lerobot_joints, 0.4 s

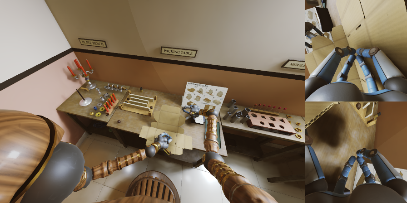R joints 10 25 1 61 56 -74 -9, 818 -145 884, 38 75 -55, 92 -32 22, 149, tips 0 -154 149, 15 0 179, 0 15 179, -15 0 179. L joints -78 -26 26 105 157 33 -93, 510 -30 806, 70 -42 -58, -71 -39 -58, 10, tips 0 15 178, 15 0 179, 0 -15 179, -15 -2 179. Torso joints 512. Base. Camera 109 19 1755, 64 16 -75, 24 -97 0
{"right_j1.pos": 9.8, "right_j2.pos": 25.3, "right_j3.pos": 0.7, "right_j4.pos": 61.4, "right_j5.pos": 56.2, "right_j6.pos": -74.1, "right_j7.pos": -8.7, "right_grip.pos": 76, "right_thumb_x.pos": 0.0, "right_thumb_y.pos": -153.9, "right_thumb_z.pos": 149.5, "right_index_x.pos": 14.6, "right_index_y.pos": 0.2, "right_index_z.pos": 178.7, "right_middle_x.pos": -0.1, "right_middle_y.pos": 14.8, "right_middle_z.pos": 179.1, "right_ring_x.pos": -15.1, "right_ring_y.pos": 0.3, "right_ring_z.pos": 179.1, "left_j1.pos": -78.2, "left_j2.pos": -26.3, "left_j3.pos": 25.7, "left_j4.pos": 105.0, "left_j5.pos": 157.1, "left_j6.pos": 33.2, "left_j7.pos": -92.6, "left_grip.pos": 5, "left_thumb_x.pos": 0.0, "left_thumb_y.pos": 14.6, "left_thumb_z.pos": 178.4, "left_index_x.pos": 15.1, "left_index_y.pos": 0.3, "left_index_z.pos": 179.0, "left_middle_x.pos": 0.2, "left_middle_y.pos": -14.7, "left_middle_z.pos": 179.1, "left_ring_x.pos": -15.4, "left_ring_y.pos": -1.7, "left_ring_z.pos": 179.0, "t1.pos": 512.4, "forward.pos": 0.0, "left.pos": 0.0, "turn_left.pos": 0.0}

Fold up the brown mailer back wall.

{"right_j1.pos": 9.3, "right_j2.pos": 19.7, "right_j3.pos": 0.0, "right_j4.pos": 68.3, "right_j5.pos": 53.2, "right_j6.pos": -78.2, "right_j7.pos": -0.9, "right_grip.pos": 74, "right_thumb_x.pos": 0.0, "right_thumb_y.pos": -149.3, "right_thumb_z.pos": 153.9, "right_index_x.pos": 14.8, "right_index_y.pos": -0.3, "right_index_z.pos": 179.4, "right_middle_x.pos": 0.0, "right_middle_y.pos": 14.6, "right_middle_z.pos": 179.0, "right_ring_x.pos": -15.0, "right_ring_y.pos": 0.4, "right_ring_z.pos": 179.1, "left_j1.pos": -78.1, "left_j2.pos": -26.0, "left_j3.pos": 26.0, "left_j4.pos": 103.3, "left_j5.pos": 157.0, "left_j6.pos": 31.5, "left_j7.pos": -92.3, "left_grip.pos": 12, "left_thumb_x.pos": 0.0, "left_thumb_y.pos": 27.6, "left_thumb_z.pos": 184.4, "left_index_x.pos": 14.6, "left_index_y.pos": -0.1, "left_index_z.pos": 179.4, "left_middle_x.pos": 0.1, "left_middle_y.pos": -14.9, "left_middle_z.pos": 179.4, "left_ring_x.pos": -42.4, "left_ring_y.pos": 7.3, "left_ring_z.pos": 188.0, "t1.pos": 511.5, "forward.pos": 0.0, "left.pos": -0.1, "turn_left.pos": 0.0}
